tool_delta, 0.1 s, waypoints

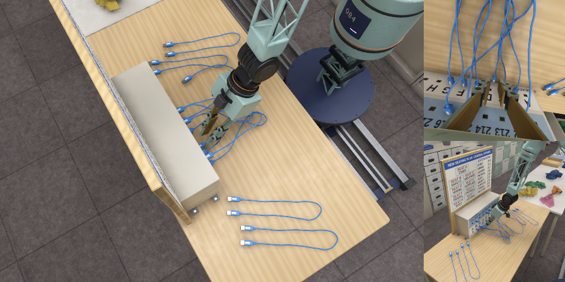R -32 1012 384, -40 88 -26, 55 0 -83, 23. Camera 1093, -2 94 33, 100 2 0

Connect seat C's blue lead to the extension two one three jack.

R500498514500499500500
